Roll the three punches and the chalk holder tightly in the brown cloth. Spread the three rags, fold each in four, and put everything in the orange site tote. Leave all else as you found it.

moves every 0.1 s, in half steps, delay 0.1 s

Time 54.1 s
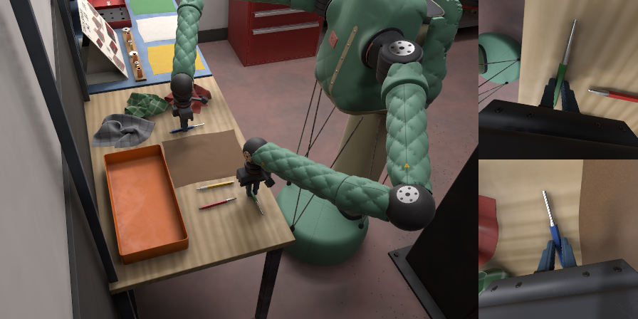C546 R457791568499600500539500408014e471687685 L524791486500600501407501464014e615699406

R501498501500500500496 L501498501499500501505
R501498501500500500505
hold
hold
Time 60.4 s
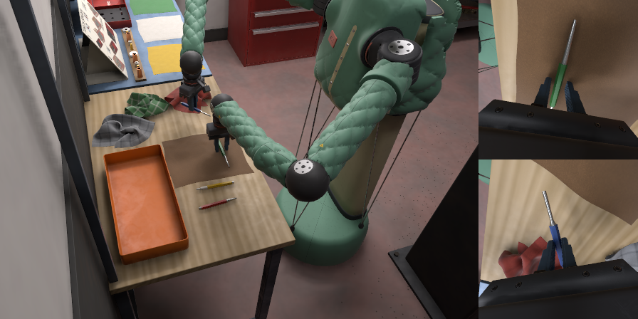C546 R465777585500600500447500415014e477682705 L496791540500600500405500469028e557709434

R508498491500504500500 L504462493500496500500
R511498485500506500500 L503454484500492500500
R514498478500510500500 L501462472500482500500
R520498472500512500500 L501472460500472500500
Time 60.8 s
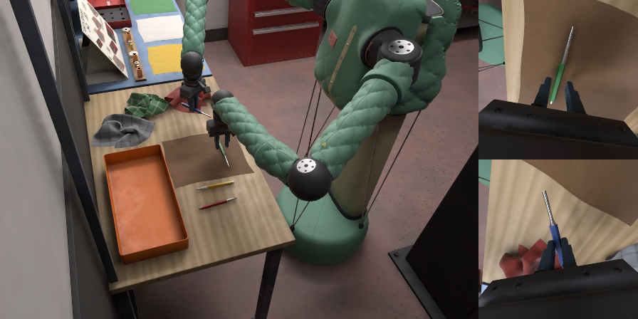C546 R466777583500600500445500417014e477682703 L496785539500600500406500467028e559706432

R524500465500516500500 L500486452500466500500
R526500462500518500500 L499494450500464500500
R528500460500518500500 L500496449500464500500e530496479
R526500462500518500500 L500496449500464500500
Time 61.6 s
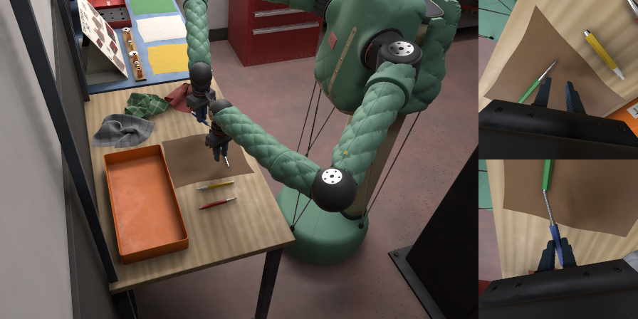C546 R475778568500600500426500432014e472684688 L495781519501600500433501426028e573704422

R528506463500520500500 L500500452500464500500
R526500462500518500500 L499496450500464500500
R526498462500518500500 L499494450500464500500
R526500462499518501500 L499494450500462500500
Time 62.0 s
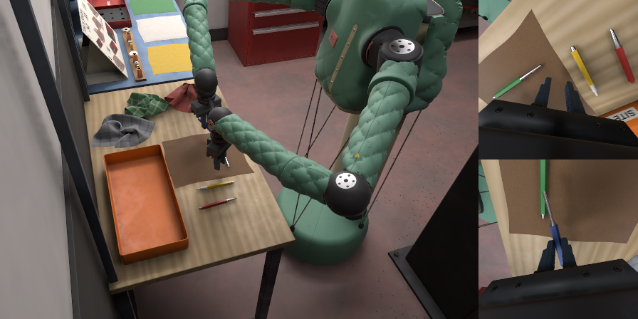C546 R481779560500600500418500443014e470686680 L495780508500600500455500411028e581703418

R526500462499518501500 L499494450499462501500
R526500462500518500500 L499496450499464501500
R528500463500520500500e494510446 L499494450500464500500
R528502463500518500500 L497494452500462500500e519500490
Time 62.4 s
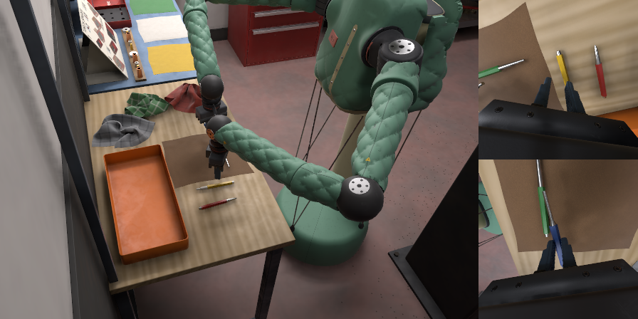C546 R486779551500600500411500454014e469689671 L494780497500600500480500402028e588703415

R524506465500516500500 L499494450500462500500e514494494
R521508468500514500500 L499494453500464500500e517496493
R516512474500512500500 L500496452500464500500
R514512478500508500500 L499496450497464500500
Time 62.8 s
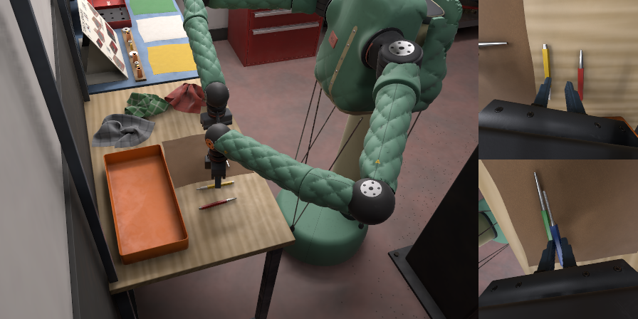C546 R490781543500600500406500466014e468690662 L494780486500600501507501400028e594702412

R511512485 L496502451497466500500
R508510491499502501500 L495506455500470500500
R504506496 L497508468500478500500
R501502499 L497504479499486501500
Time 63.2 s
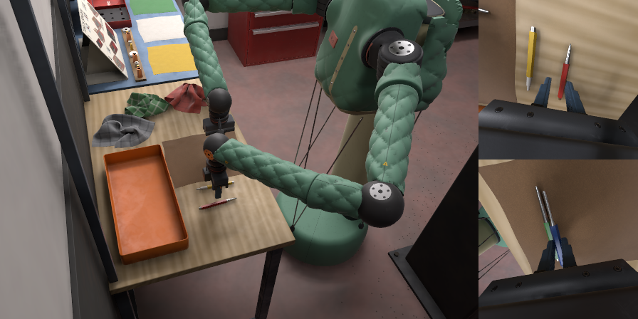C546 R493784539500600500405500469014e468693657 L493781476500600500531500405028e599702411

L500502492
hold
L502496504500500500500
hold
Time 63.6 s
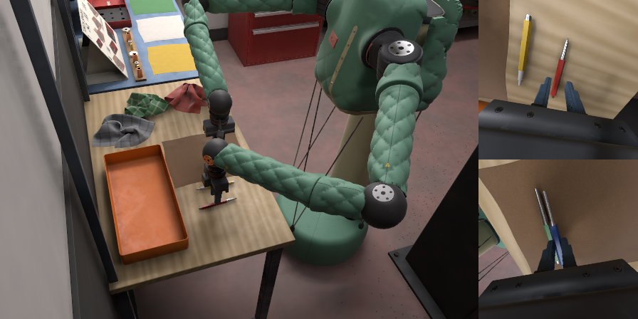C546 R493785538500600500405500470014e468693657 L492782472500600500537500407028e600703410

hold
L501498501
R502498504 L500498503
hold
R502496504
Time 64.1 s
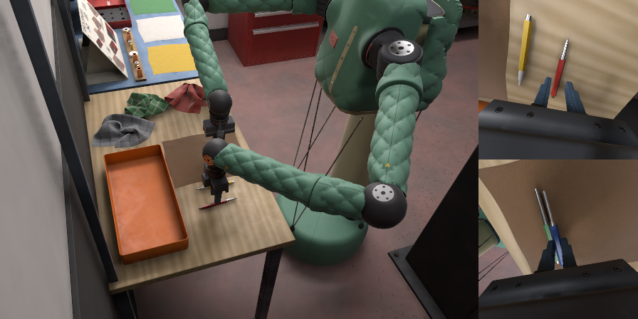C546 R493785539500600500405500470014e468693657 L492782473500600500537500407028e600703410

L502496504
hold
hold
R500498503 L501500501
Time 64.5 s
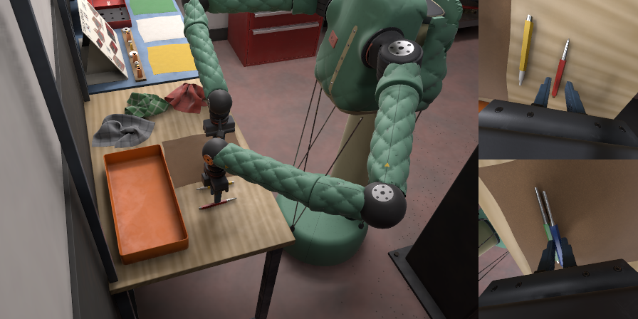C546 R493785539500600500405500470014e468693657 L492782473500600500537500407028e600703410

L501502501
R502502504 L502508504
R503504503 L502514504
R501506501 L502522504
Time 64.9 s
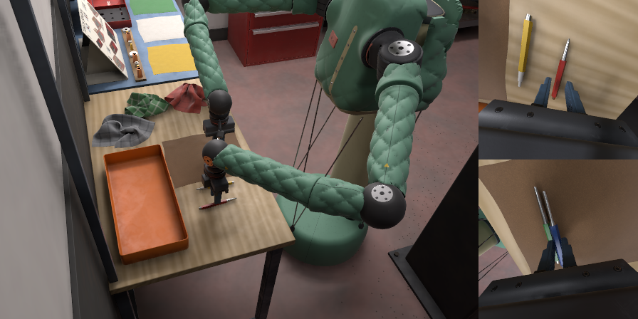C546 R493786539500600500405500470014e468693657 L492784473500600500537500407028e600703410

R501506501499500499500 L500524503
R501506501 L500524503
R502504504 L500522503
L500514503e483506507
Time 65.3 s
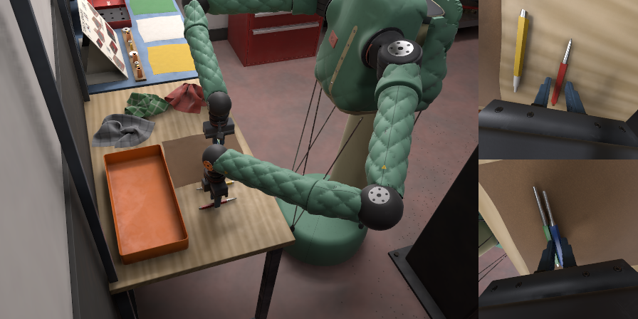C546 R493788539500600500405500470014e468695657 L492789473500600500537500407028e599706411

R503498503
R501498501 L503498503
L503498503
hold
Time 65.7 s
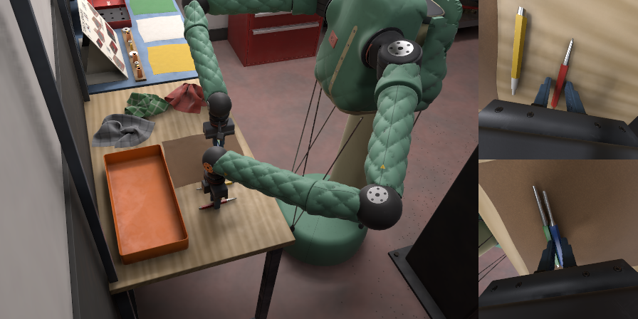C546 R493788539500600500405500470014e468695657 L492791473500600500537500407028e599706411

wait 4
L502496504
hold
hold
L501496501
hold
R501496501500500500510 L501496501500500500495
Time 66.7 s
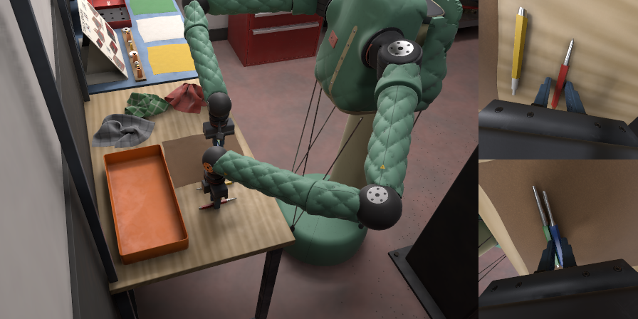C546 R493788539500600500405500470014e468695657 L492791473500600500537500407028e599706411

hold
hold
L502496504500500500495
hold
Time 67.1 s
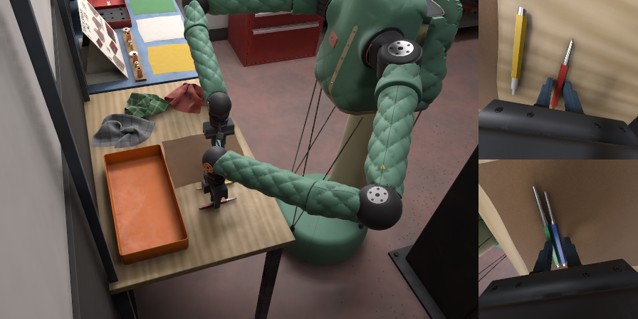C546 R493788539500600500405500470024e468695657 L492791473500600500537500407019e599706411

L501496501500500500495
L501498501
L501498501500500500495
hold
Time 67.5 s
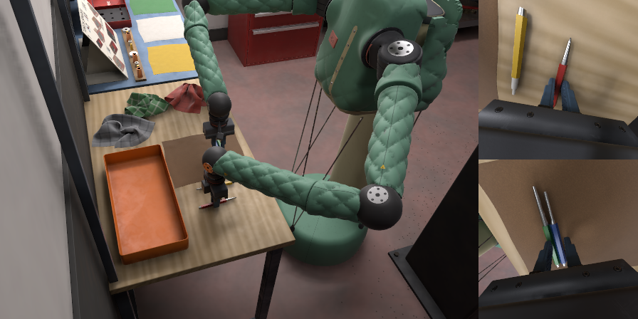C546 R493788539500600500405500470024e468695657 L492791473500600500537500407014e599706411

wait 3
R502496504 L502488504
R502494504 L503478505
R502486504 L502462510499504499500
R502478504 L502452518499508499500
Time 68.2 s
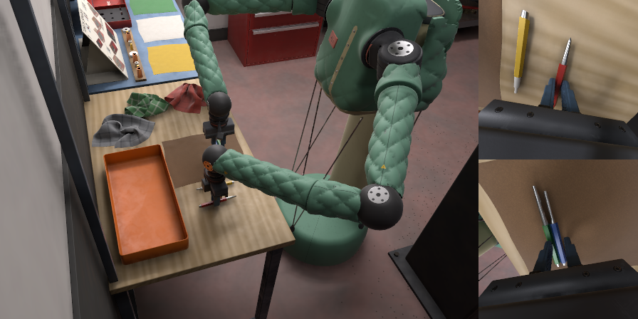C546 R493788539500600500405500470024e468695657 L492788474500600500537500407014e599705411

R500472508 L503456530500518500500
R501470514 L504470541500526500500
R501470520 L504486547500532500500
R500472527 L506492551500534500500e464500513
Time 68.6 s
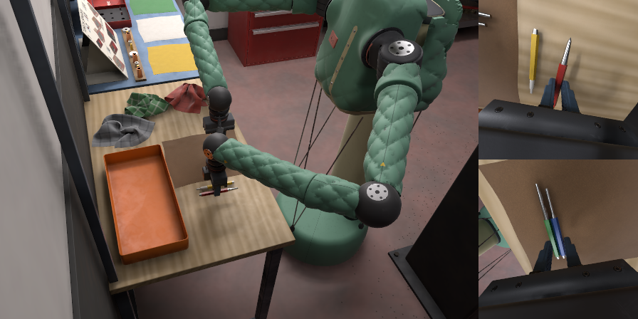C546 R492782541500600500405500470024e468692659 L492781480500600500523500403014e597703411

R498478536 L506494551500536500500
R498482541 L504494552500536500500
R498488547e503494535 L504494552500536500500
R497492548e503490538 L506494551500536500500
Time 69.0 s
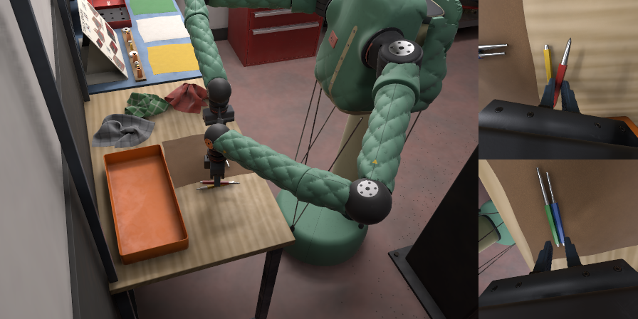C546 R492779548500600500405500469024e468690666 L493781490500600500497500400014e592703413

R498494550e505494539 L506494551500536500500
R497492551e507498544 L506494551500538500500
R497492551 L506494551500536500500
R499494552 L504496552500536500500
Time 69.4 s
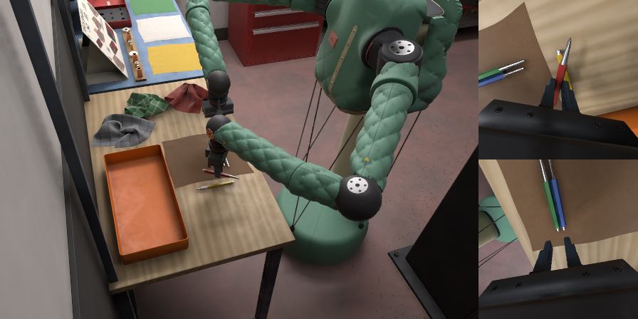C546 R491778558500600500405500470024e469687676 L494780500500600500471500404014e586703416

R497494551 L504496549500536500500
R497492551 L506494551500536500500
R497492551 L506494551500536500500
R499492552 L507494552500536500500
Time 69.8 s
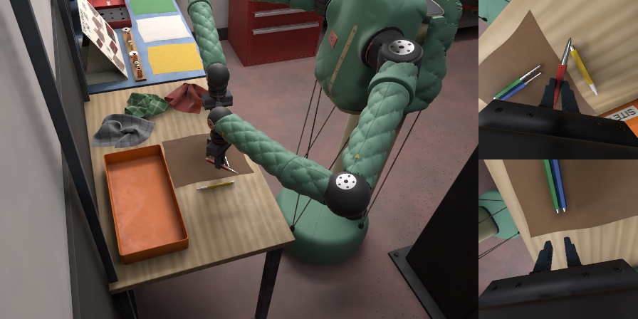C546 R490777568500600500405500470024e471686687 L495780510500600500447500415014e580704419

R498494550 L506494551500536500500e459500522
R498494550 L506494551500536500500e457498524
R498494550 L504494549500536500500
R497492551e516494539 L504494549500536500500
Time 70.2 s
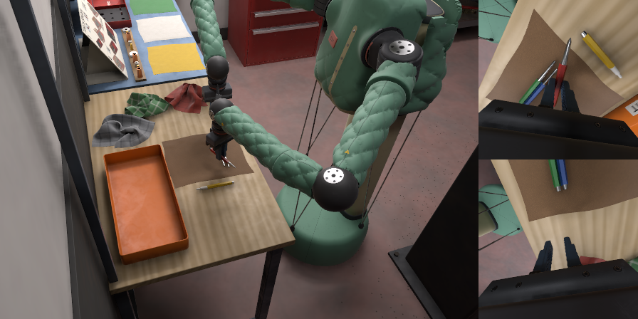C546 R489776578500600499405500470024e475686698 L496780521500600500427500432014e573703422

R497494551e516490542 L504494552500538500500
R498494550e518496543 L506494551499536501500
R498496544 L507500549500534500500
R498492538 L504502547500532500500
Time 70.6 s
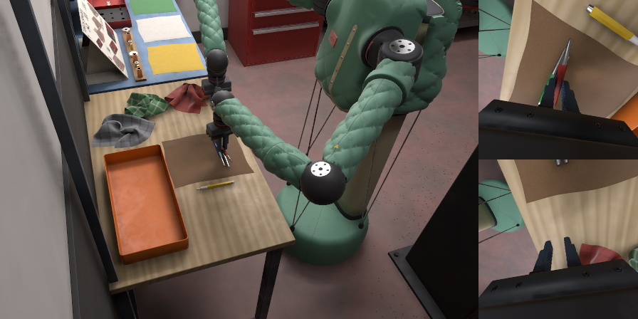C546 R489775589500600500405500470024e479684708 L496779531500600499411499453014e565703427

R500494530 L501516541500526500500
R501494523 L500526533500518500500
R501496514501500501500 L501526523
R502496507 L501516511501502501500
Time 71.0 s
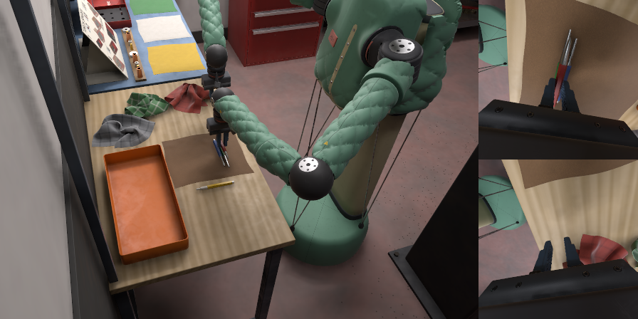C546 R488774595500600499405500470024e482684715 L496784539500600499405500469014e559706432

L502506504
hold
hold
hold
hold
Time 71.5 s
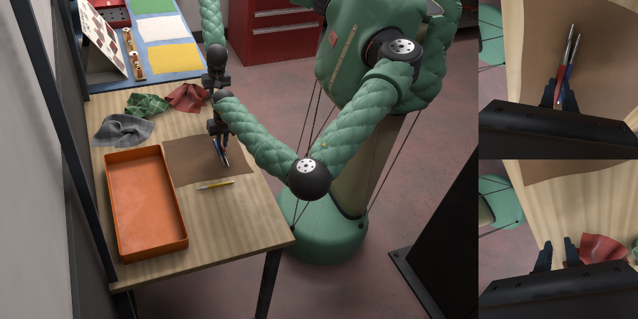C546 R488774595500600500405500470024e482684716 L496786540500600500405500469014e558707433

R501498499
R503498497 L503498497
hold
hold
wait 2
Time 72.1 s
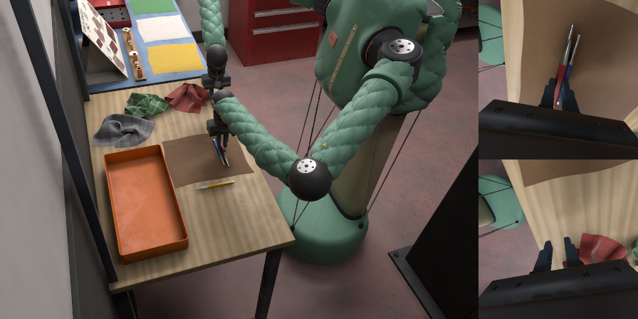C546 R488774595500600500405500470024e482684716 L496786540500600500405500469014e558707433

L503500500
L501502499
L501504499
L503502500
L503502500500502500500
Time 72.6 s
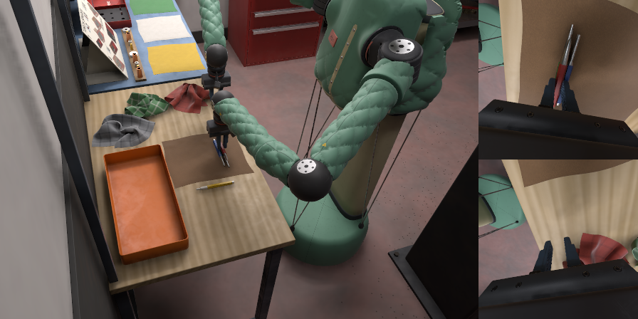C546 R488774595500600500405500469024e482684716 L496787540500600500405500469014e558708433

L503502500
L501502499
L501502499
L503496500
hold
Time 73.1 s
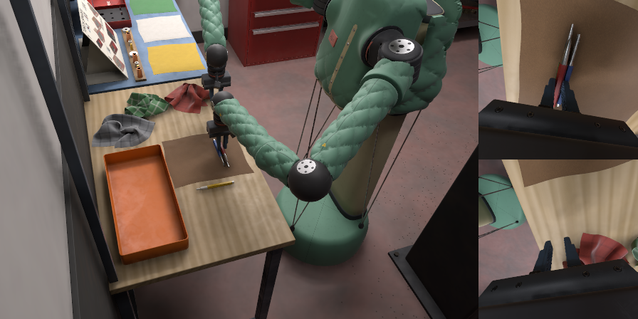C546 R488774595500600500405500470024e482684716 L496787540500600500405500470014e558708433

hold
hold
hold
hold
L501498499500500500513
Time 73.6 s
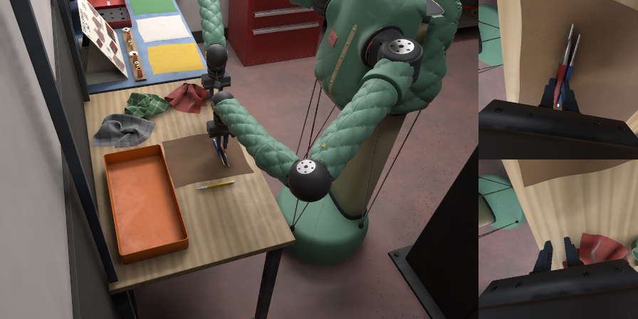C546 R488774595500600500405500470024e482684716 L496787540500600500405500470014e558708433

hold
hold
hold
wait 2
L503490500
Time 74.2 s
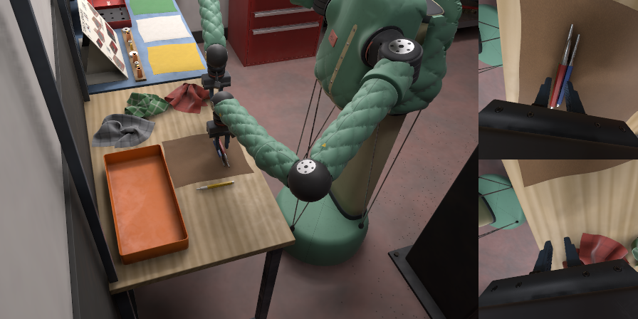C546 R488774595500600500405500470024e482684716 L496787540500600500405500470027e558708433

L503480500
L503464497500498500500
L503454494500494500500
L502460486500484500500
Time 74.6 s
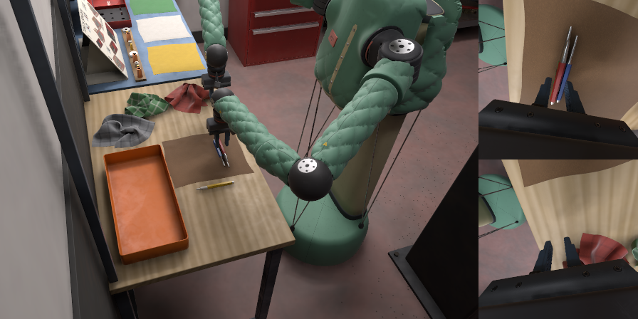C546 R488774595500600500405500469024e482684716 L496783539500600500405500469027e559707432

L503472476500476500500
L501486469500470500500
L500494465500466500500
L499500462500462500500
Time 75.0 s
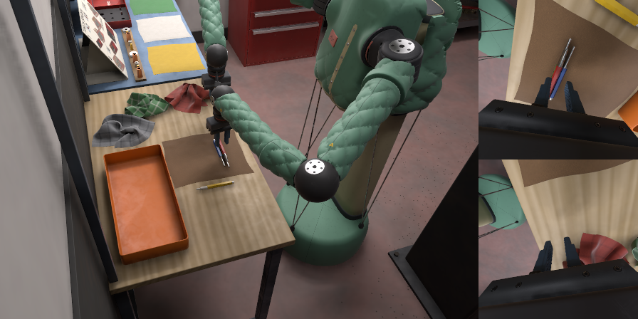C546 R488774595500600500405500469024e482684716 L496778534500600500412500452027e562704430

L501500460500464500500e522498485
L501498460500462500500
L499496462500462500500
L501498463500464500500
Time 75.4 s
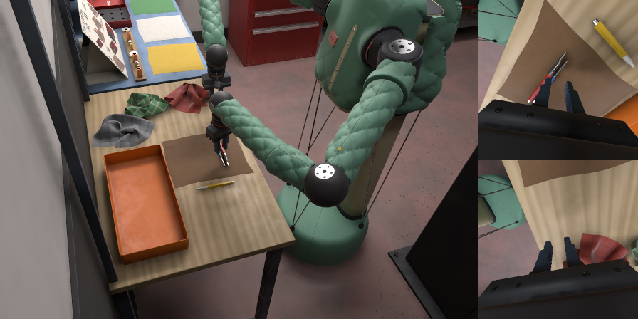C546 R488774595500600500405500470024e482684716 L495778526500600500428500430027e568704426

L501498463499464501500
L499500462499462501500
L500500465500464500500
L501500463500464500500
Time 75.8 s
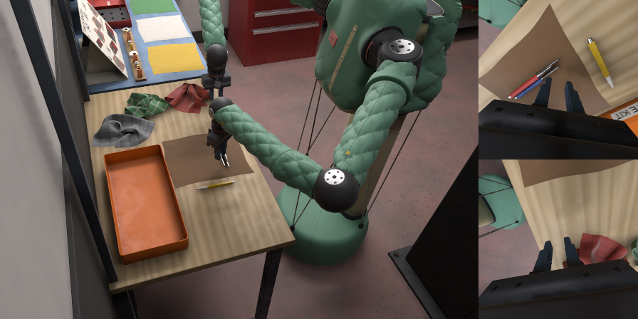C546 R488774595500600500405500470024e482684716 L495778519500600500449500414027e573705422

L501498463500464500500
L500498465500464500500
L498498463500464500500e515498492
L499498462500464500500
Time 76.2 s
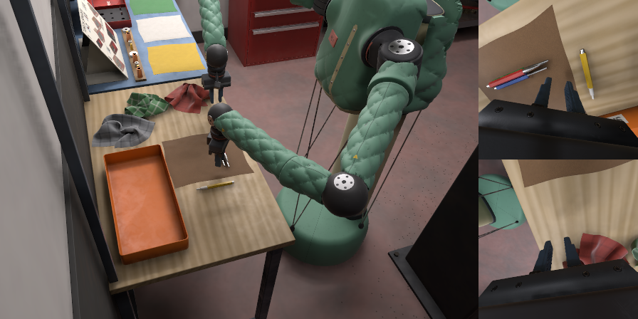C546 R488774595500600500405500470024e482684716 L494779511500600500474500404027e579706419

L501498463500464500500
L501498463500464500500
L500498465500464500500
L500498465500462500500
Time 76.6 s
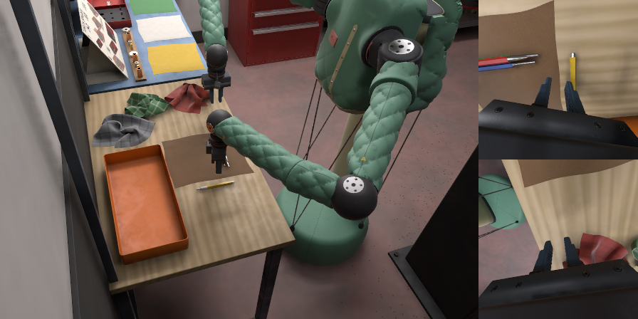C546 R488774595500600500405500470024e482684716 L494779503500600500500500400027e584705417

L500502465500464500500
L500510470499470501500
L500522476499476501500
L501538487500484500500e495518506
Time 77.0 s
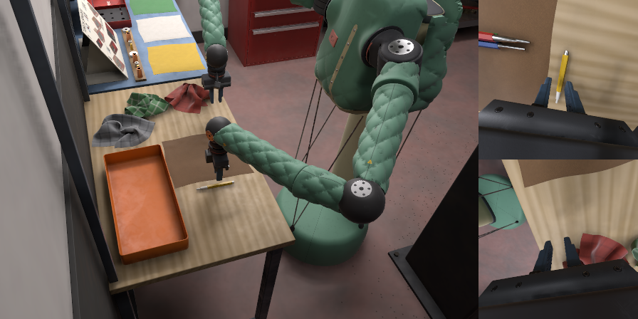C546 R488774595500600500405500470024e482684716 L494781496500600500524500403027e589706415

L501550493e489520509
L501540499
L501522501
L503508503
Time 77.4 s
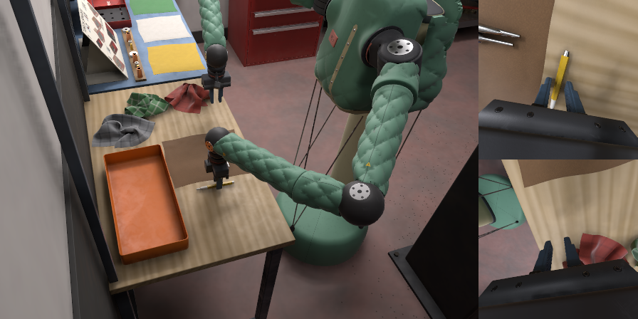C546 R488774595500600500405500470024e482684716 L493790494500600500529500404027e589709415

hold
hold
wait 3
L500498503
hold
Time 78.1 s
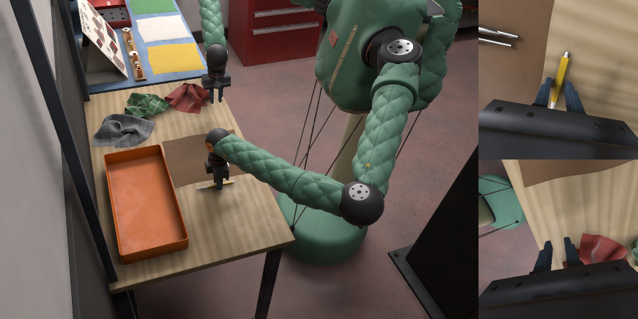C546 R488774595500600500405500470024e482684716 L494790494500600500529500404027e589710415

hold
hold
L501496501500500500495
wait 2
L501498501500500500495
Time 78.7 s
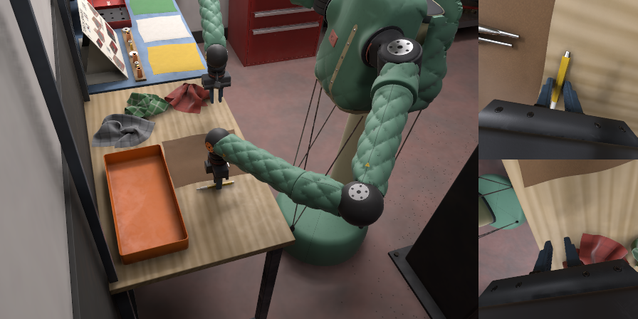C546 R488774595500600500405500469024e482684716 L493790494500600500529500404022e589710416

hold
L501496501500500500495
hold
L501496501499498501496
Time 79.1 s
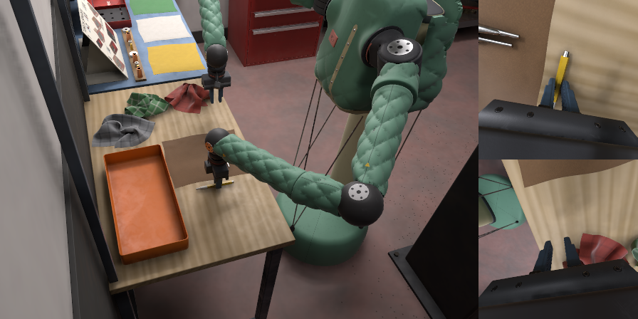C546 R488774595500600500405500469024e482684716 L493790494500600500529500404014e589710416

hold
L503498503500500500496
L501498501500502500505
hold
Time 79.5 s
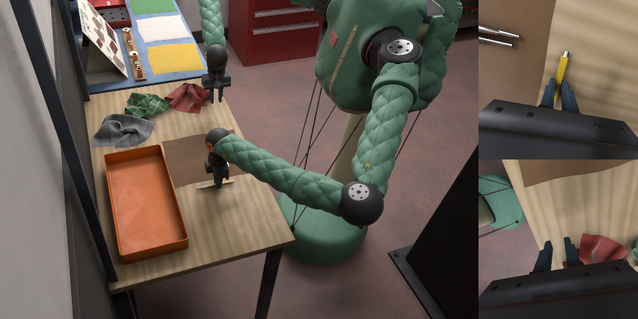C546 R488774595500600500405500469024e482684716 L493791495500600500529500404013e589710416

hold
hold
L503488503
L503476503
L503456505500502500500
